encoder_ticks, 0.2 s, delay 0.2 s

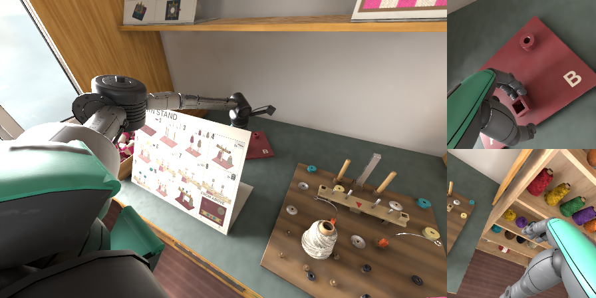R joints 44 91 12 118 97 -102 29, 352 -371 435, 0 1 -100, 100 0 0, 96, tips 15 -12 123, 21 106 124, 4 106 125, -13 107 122, -28 104 102. L joints 96 57 -111 78 76 -63 70, 564 384 39, -22 -20 -95, -71 -63 30, 46, tips 15 -19 124, 23 -81 125, 6 -77 126, -10 -41 66, -21 -39 59. Torso joints 270. Base. Head 41 36. Camera 108 57 514, 55 53 -64, 65 -75 -6
2548,3079,2190,3386,3154,889,2374,96,15,-12,123,21,106,124,4,106,125,-13,107,122,-28,104,102,3146,2692,789,2935,2909,1336,2843,46,15,-19,124,23,-81,125,6,-77,126,-10,-41,66,-21,-39,59,270,0,0,2048,2515,2456

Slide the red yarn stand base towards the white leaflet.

2548,3079,2190,3386,3154,888,2374,96,15,-12,123,21,106,124,4,106,125,-13,107,122,-28,104,102,3146,2692,790,2935,2909,1336,2843,44,15,-18,124,24,-86,125,6,-70,125,-10,-41,66,-21,-40,59,270,0,0,2048,2464,2461
